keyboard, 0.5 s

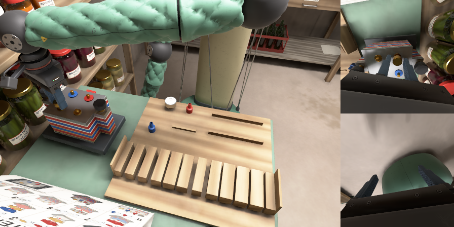R -107 1243 956, 45 87 20, -10 -18 98, 110. L -320 448 453, 0 100 0, -82 0 58, 33. Base. Camera 1441, 0 74 67, 100 1 0

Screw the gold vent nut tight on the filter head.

L> a1 f2 q58
